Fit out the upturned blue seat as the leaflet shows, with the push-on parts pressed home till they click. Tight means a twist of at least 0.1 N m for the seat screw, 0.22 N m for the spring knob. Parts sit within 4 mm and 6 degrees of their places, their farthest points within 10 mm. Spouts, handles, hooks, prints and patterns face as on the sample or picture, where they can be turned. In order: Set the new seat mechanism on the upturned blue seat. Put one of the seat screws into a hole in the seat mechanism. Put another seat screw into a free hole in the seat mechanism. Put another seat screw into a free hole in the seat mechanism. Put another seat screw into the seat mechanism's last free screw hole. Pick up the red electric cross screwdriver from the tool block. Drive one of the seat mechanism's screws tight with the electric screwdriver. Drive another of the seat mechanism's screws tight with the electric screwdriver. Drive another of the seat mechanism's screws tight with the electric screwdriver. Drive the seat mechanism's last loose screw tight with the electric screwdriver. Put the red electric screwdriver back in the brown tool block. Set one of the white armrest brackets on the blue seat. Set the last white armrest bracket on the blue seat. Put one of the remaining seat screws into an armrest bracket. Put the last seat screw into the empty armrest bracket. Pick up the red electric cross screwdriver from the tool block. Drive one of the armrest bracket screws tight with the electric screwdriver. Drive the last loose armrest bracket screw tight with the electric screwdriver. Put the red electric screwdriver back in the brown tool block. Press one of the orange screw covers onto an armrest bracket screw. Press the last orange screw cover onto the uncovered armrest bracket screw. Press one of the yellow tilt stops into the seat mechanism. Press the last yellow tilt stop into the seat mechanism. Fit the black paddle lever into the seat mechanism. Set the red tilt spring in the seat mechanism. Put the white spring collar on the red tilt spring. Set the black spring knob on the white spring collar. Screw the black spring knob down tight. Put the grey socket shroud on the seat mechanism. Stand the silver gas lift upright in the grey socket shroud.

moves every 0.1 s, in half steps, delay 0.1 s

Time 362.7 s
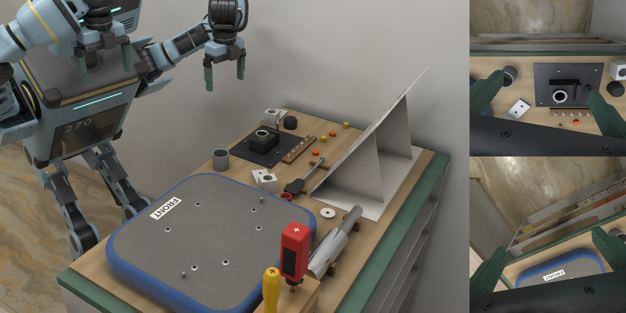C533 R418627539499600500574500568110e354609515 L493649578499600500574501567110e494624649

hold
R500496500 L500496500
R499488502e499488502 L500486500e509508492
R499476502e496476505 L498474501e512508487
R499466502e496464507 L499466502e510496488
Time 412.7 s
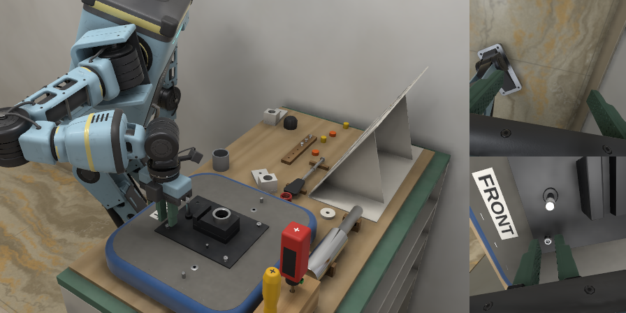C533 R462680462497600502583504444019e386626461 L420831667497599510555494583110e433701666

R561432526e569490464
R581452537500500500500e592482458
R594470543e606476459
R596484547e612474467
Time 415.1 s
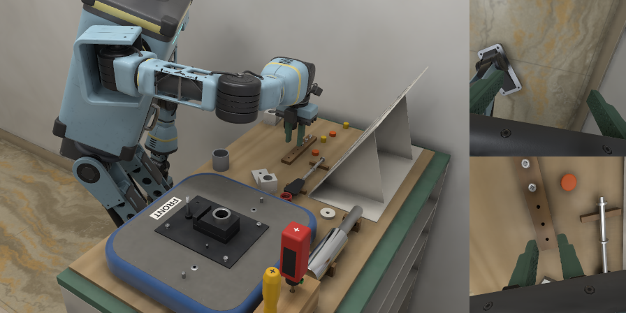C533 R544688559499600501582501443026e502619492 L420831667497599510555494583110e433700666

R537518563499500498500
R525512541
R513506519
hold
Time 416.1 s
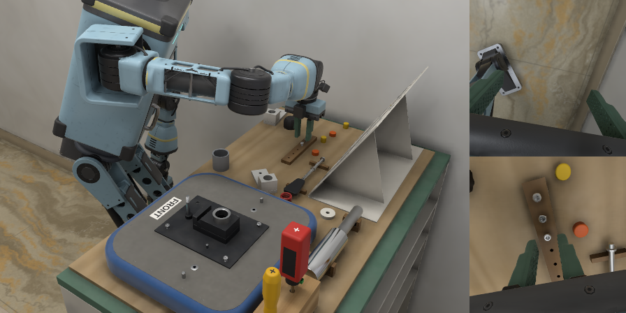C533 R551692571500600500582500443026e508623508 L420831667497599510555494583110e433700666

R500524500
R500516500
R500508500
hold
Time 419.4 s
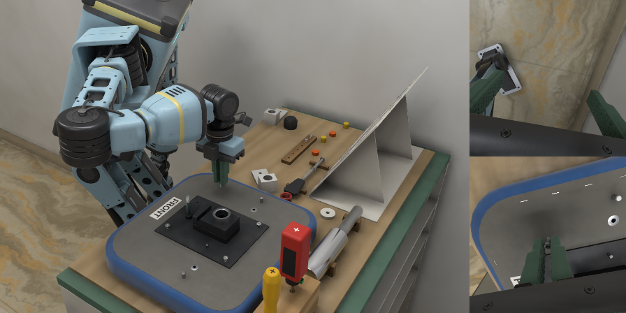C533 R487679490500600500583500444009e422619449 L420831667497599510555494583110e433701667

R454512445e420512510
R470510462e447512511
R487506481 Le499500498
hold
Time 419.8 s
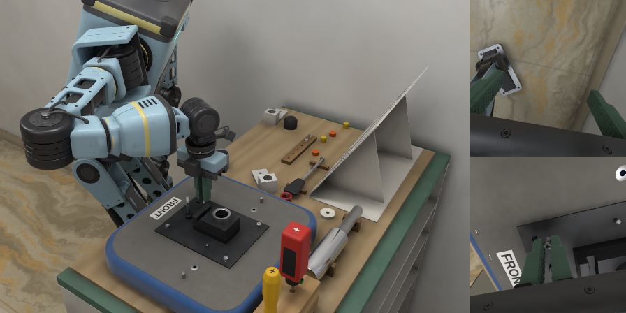C533 R480681481500600500583500444009e409621451 L420831667497599510555493583110e433701667

R500498500
R500500500
hold
R496500505499500502500
R491500510499500504500
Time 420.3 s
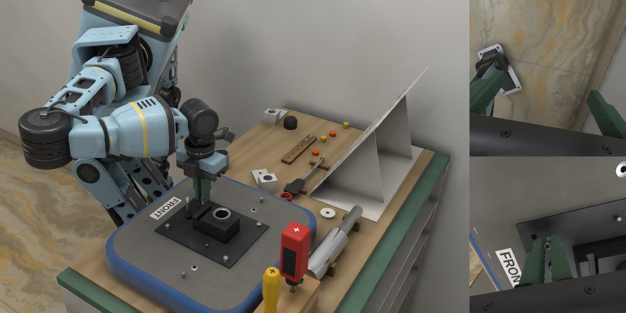C533 R480681481500600500583500444009e409621451 L420831667497599510555494583110e433701666

R488502513499500504500
R486502512501500504500
R489500509
R494502507
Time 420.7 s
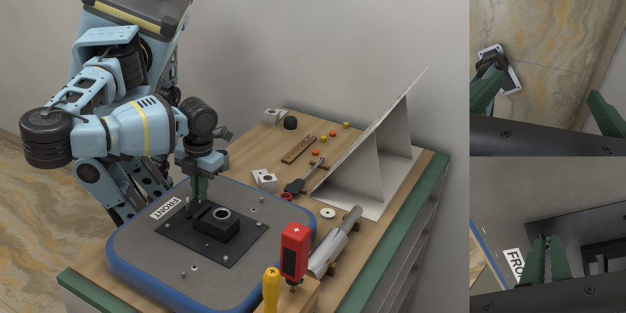C533 R477681484497600500583503444009e409620451 L420831667497599510555494583110e433701666

R496506505
R498512501
R500514500
R501514498
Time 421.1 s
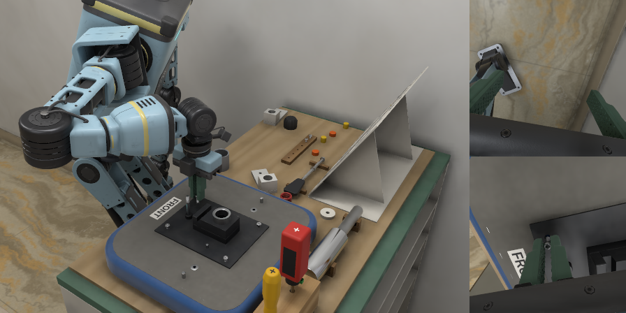C533 R477682484496600500583503444009e409620451 L420831667497599510555494583110e433701666

R500514500
R500514500
hold
R500502500
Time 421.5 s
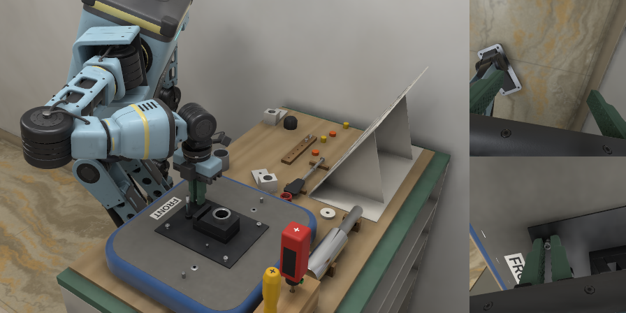C533 R477685484496600500582503444010e410620451 L420831667497599510555494583110e433701666

hold
hold
R500500500
hold
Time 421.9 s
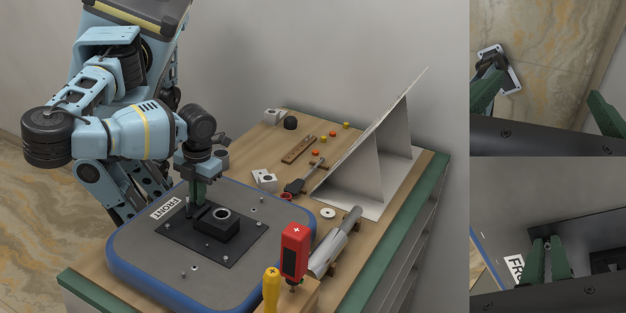C533 R477686484496600500582503444009e410620451 L420831667497599510555494583110e433701666

hold
hold
R500500500500500500510
hold
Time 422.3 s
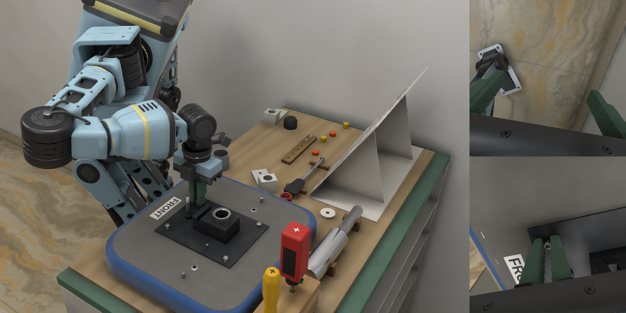C533 R477686484496600500582503444010e410620451 L420831667497599510555494583110e433701666

hold
hold
R501494498
R501476498
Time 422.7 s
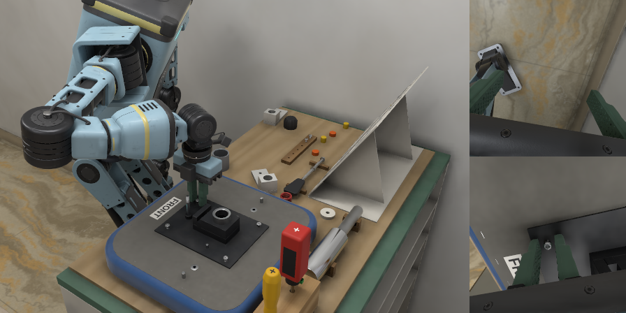C533 R477685484496600500583503444019e410620451 L420831667497599510555494583110e433701666

R507456490
R519442470
R532434449500500500538
R540430437
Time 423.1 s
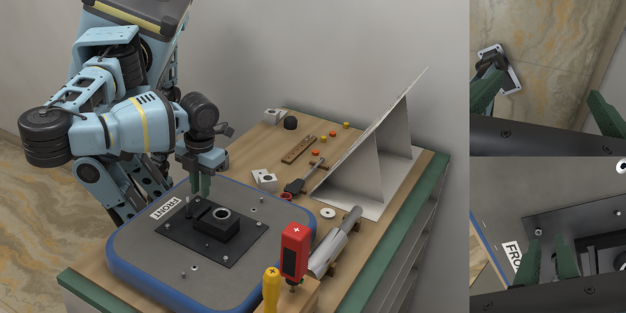C533 R480675480497600500583503444019e410620451 L420831667497599510555494583110e433701666

R541432433
R543434432
R546438428500502500500
R547442426
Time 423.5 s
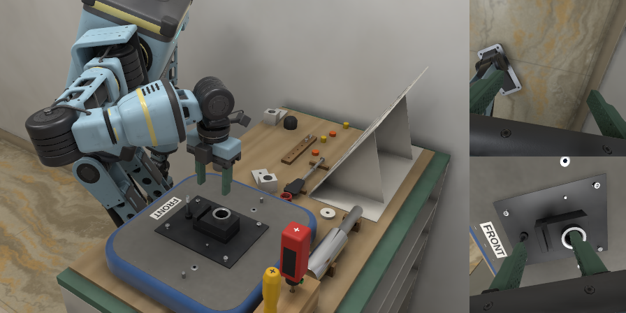C533 R490659463497600500582503443057e417618449 L420831667497599510555494583110e433701666

R548446423501500498500
R551450421
R551456419
R552462417
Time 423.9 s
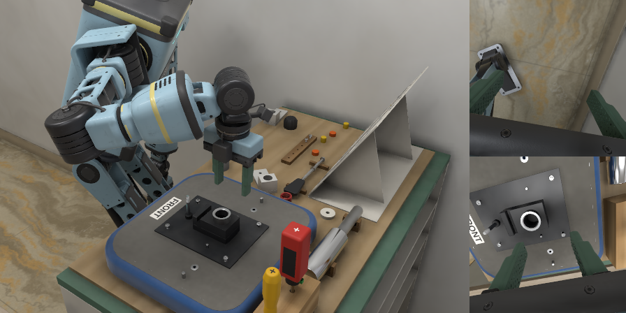C533 R500649449498600501582503443057e425616449 L420831667497599510555494583110e433701666

R552468415
R555474414e571480507
R554480416499500498500e576474512 Le500500500
R551486421e575474516
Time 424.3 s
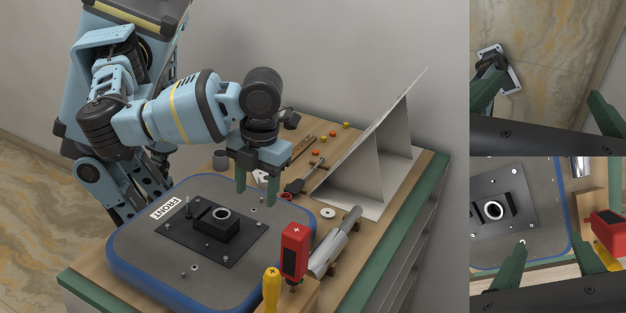C533 R512642431498600502582503443057e440613450 L420831667497599510555494583110e433700666

R544492430
R536494444
R527496460
R515498477498500499500
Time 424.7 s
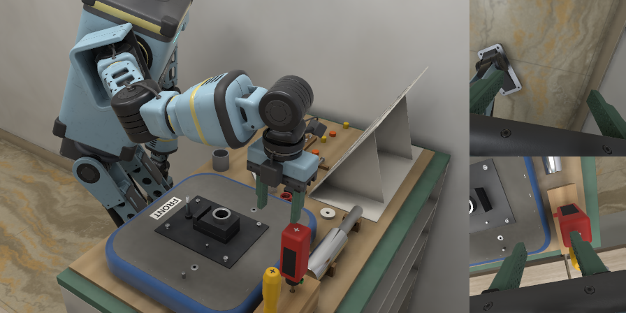C533 R520640417499600502582502443057e456608454 L420831667497599510555494583110e433701666

hold
hold
hold
hold
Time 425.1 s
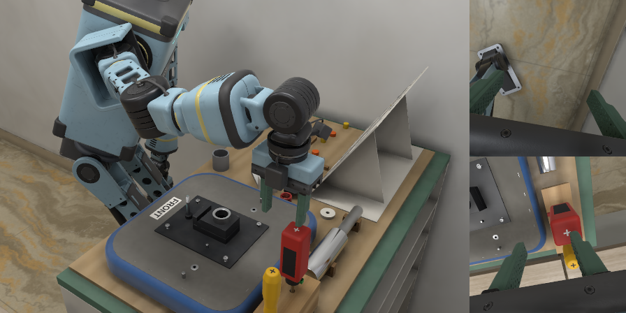C533 R522640415499600501582501443057e460606456 L420831667497599510555494583110e433701666

B501500500
B507496500
B514492500
B517491500
B511494500
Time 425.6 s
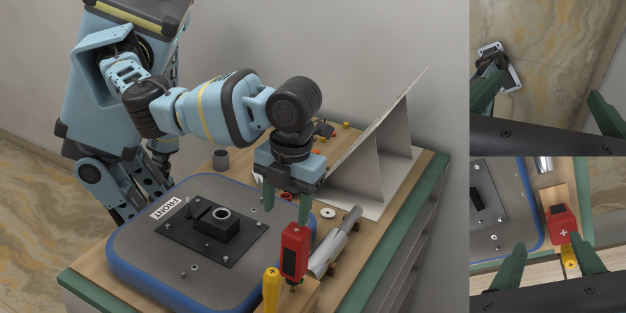C533 R525640413500600501582501443057e465606453 L423831665497599510555494583110e438701663

hold
hold
hold
hold
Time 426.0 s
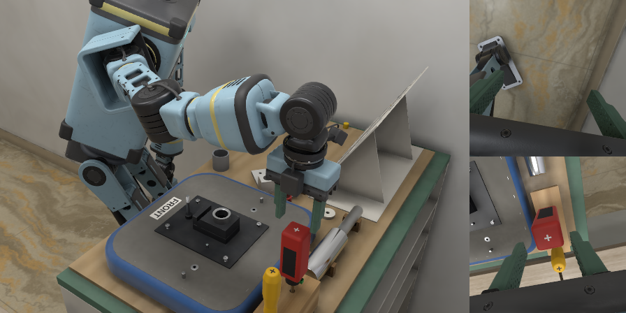C533 R526639412499600501582501443057e465606452 L425831664497599510555494583110e438701663

hold
hold
hold
hold
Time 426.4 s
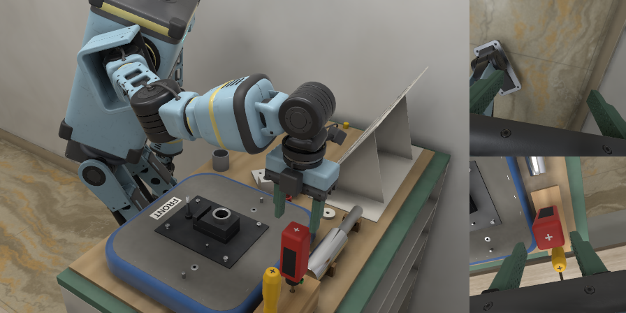C533 R527640412499600501582501443057e466606452 L425831664497599510555494583110e438701663

hold
R502516499
R504532499500498500500
R504548499
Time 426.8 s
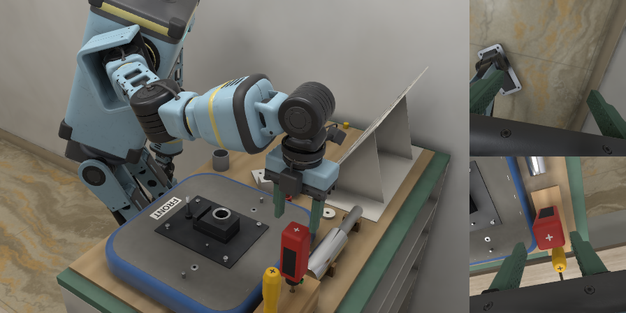C533 R527642412499600501582501443057e465608452 L425831664497599510555494583110e438701663

R502558499500498500500
R501564498
R500562500
R500550500
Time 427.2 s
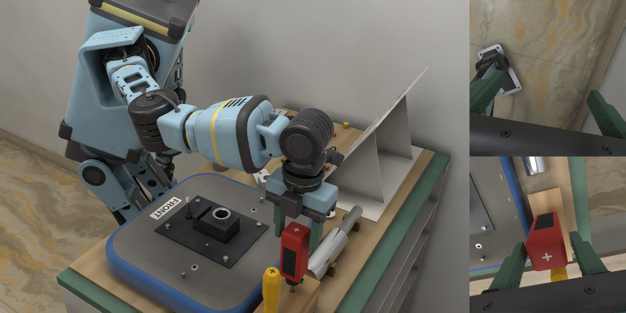C533 R528653412499600501583501444057e463612451 L425831664497599510555494583110e438701663

R500536500
R500522500
R500510500
hold
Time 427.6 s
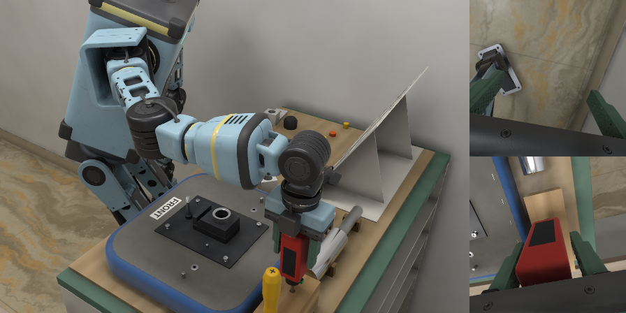C533 R528662412499600501583501444057e462615450 L425831664497599510555494583110e438701663

hold
R500500500500500500460
R500500500500500500460
R500500500500500500460
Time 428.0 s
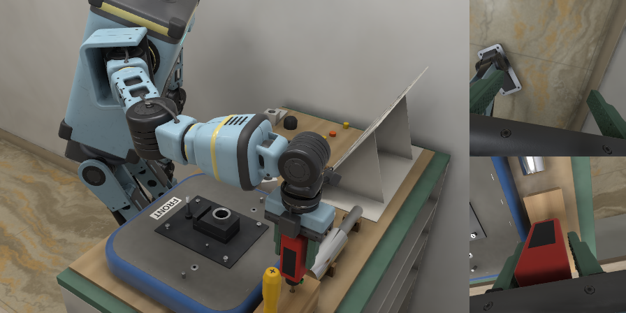C533 R528662412499600501583501444045e462615450 L425831664497599510555494583110e438701663

R499500502500500500490
R498500501500500500490
R498500501501500502490
R500500500501500502500
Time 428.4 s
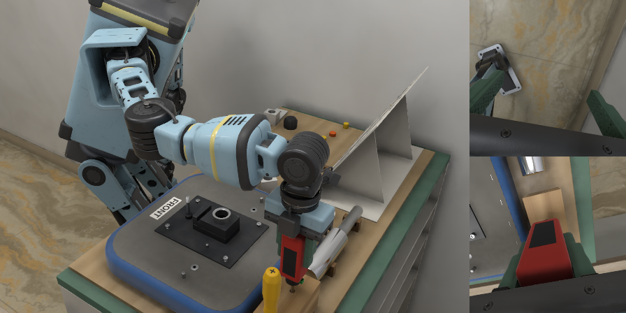C533 R528662412500600501583500444042e461615450 L425831664497599510555494583110e438701663

hold
hold
R498500501
hold
hold
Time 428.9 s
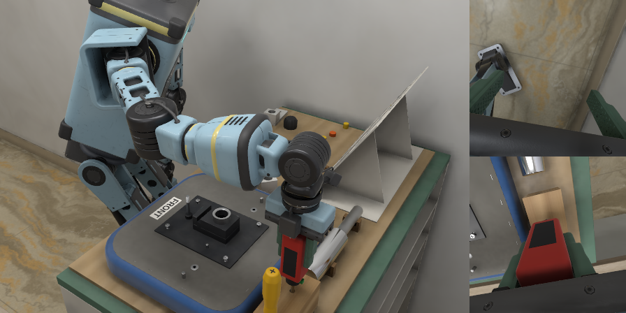C533 R528662412500600501583501444042e462615450 L425831664497599510555494583110e438701663

R498480501
R498458501
R499426502
R499408502
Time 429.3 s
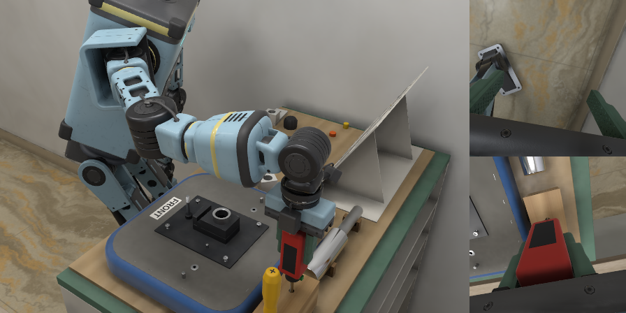C533 R528656412499600501583502444042e463612451 L425831664497599510555494583110e438701663

R494396507499500498500
R486404512497500495500
R473444521497500491500
R462490528495500490500
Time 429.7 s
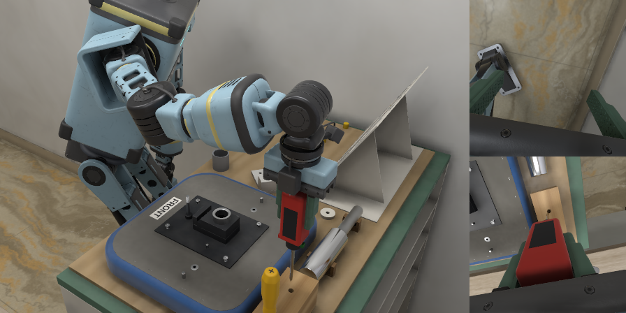C533 R526636413502600500583498444042e460607450 L425831664497599510555494583110e438701663

R455512532495500488500
R446516542497500491500
R432522555500500494500
R421528562503500503500
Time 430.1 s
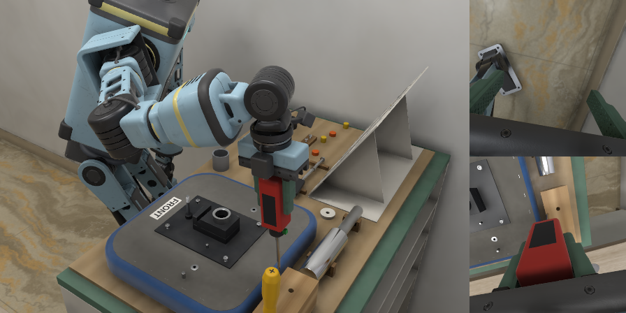C533 R517638420508600496583491444042e444612446 L425831664497599510555494583110e438701663

R420528560507500511500
R433524551506500514500
R451518538506500514500
R472510525503500509500
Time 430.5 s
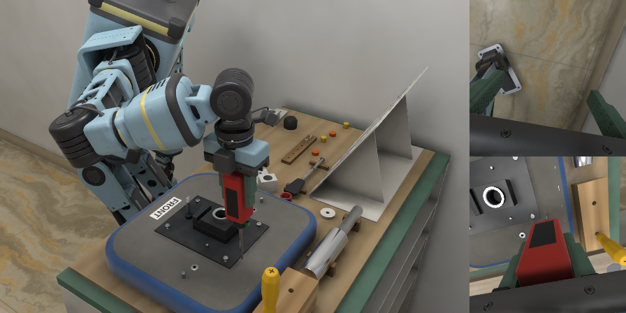C533 R499644433502600499583498444042e426617446 L425831664497599510555494583110e438701663

R488504511503500505500
hold
hold
hold
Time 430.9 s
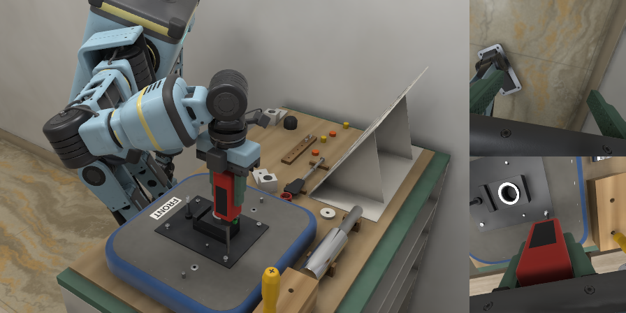C533 R497645435499600501583502444042e426617446 L425831664497599510555494583110e438701663

R495496503
R491496503
hold
hold
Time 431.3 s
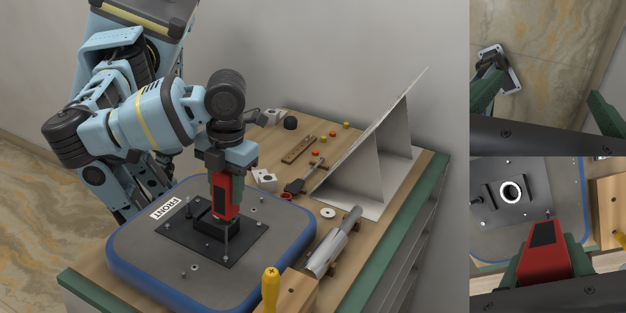C533 R495645435499600501583502444042e425617446 L425831664497599510555494583110e438701663

R500498500
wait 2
R500504500
R500510500
R498512499
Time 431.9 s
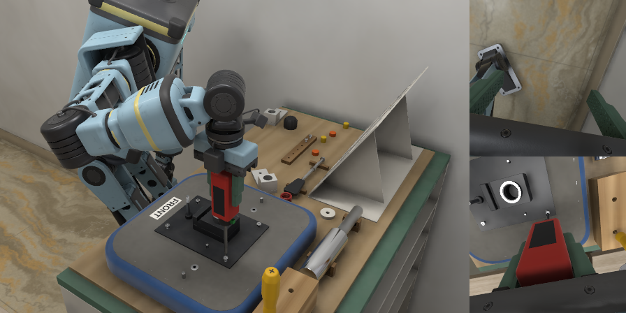C533 R495646435498600501583502444042e424617446 L425831664497599510555494583110e438701663

R500512500
R500512500
R500514500
R500518500
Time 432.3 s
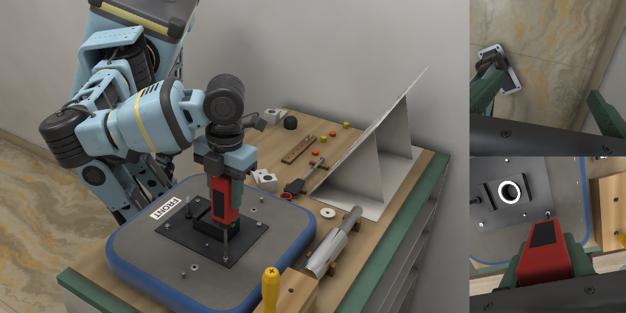C533 R495647435499600500583501444042e424617446 L425831664497599510555494583110e438700663

hold
R501520498
hold
hold
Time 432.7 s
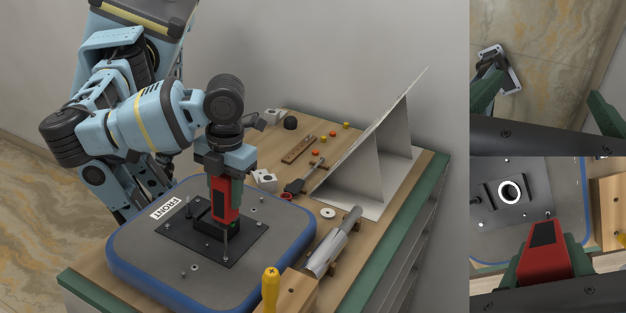C533 R495647435499600500583501444042e424617446 L425831664497599510555494583110e438701663

hold
R499520498
hold
R501520498
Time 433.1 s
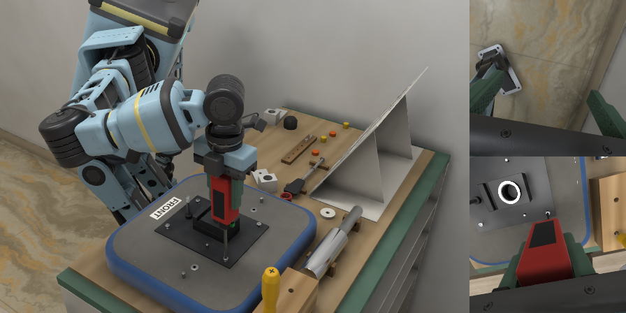C533 R495648435499600500583501444042e423617446 L425831664497599510555494583110e438701663

R501520498
hold
R501520498
hold
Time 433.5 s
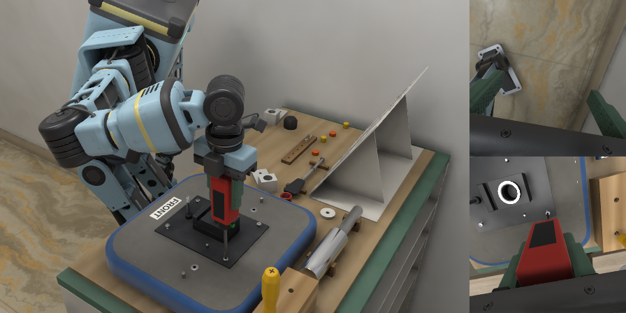C533 R495648435499600500583501444042e424617446 L425831664497599510555494583110e438701663

R501520498
hold
R499520498
hold
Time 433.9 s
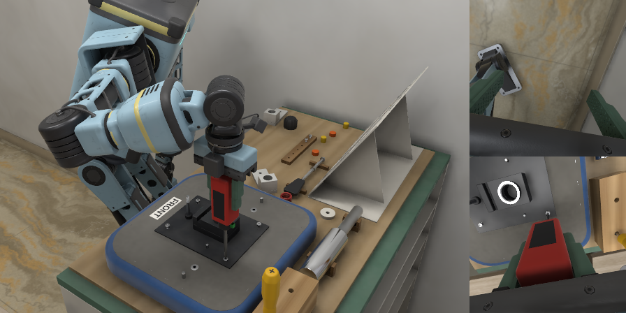C533 R495648435499600500583501444042e423617446 L425831664497599510555494583110e438701663

R501520498
R501520498
hold
R501520498
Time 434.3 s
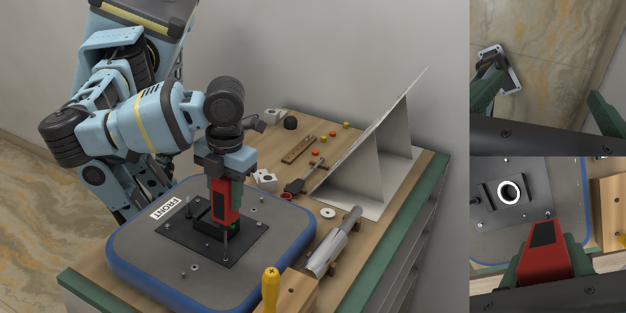C533 R495648435499600500583501444042e423617446 L425831664497599510555494583110e438701663

hold
R499522498
hold
hold
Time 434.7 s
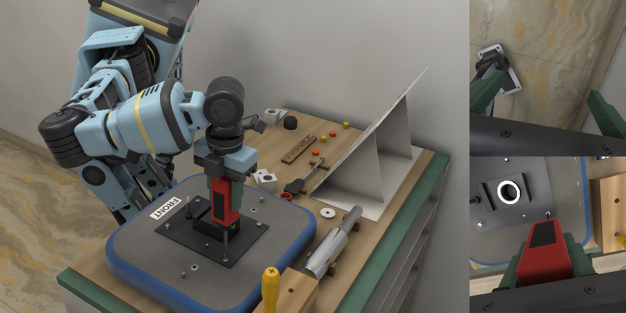C533 R495648435499600500584501445042e423617446 L425831664497599510555494583110e438701663

R501520498
hold
hold
R499522498
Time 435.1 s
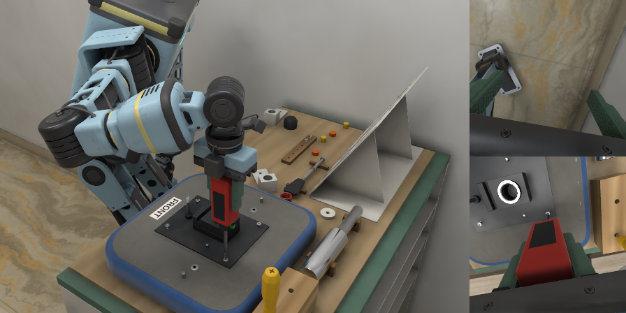C533 R495649435499600500584501446042e423617446 L425831664497599510555494583110e438701663

hold
hold
R501516498502498501500
R501508498502494501500
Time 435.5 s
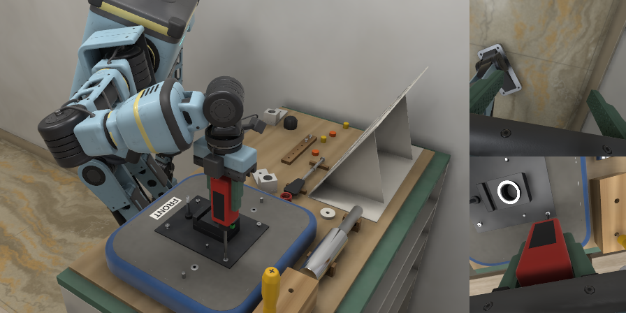C533 R495649435499600500584501445042e423617446 L425831664497599510555494583110e438701663

R501502498502494501500
R500494500
R500486500
R499478502
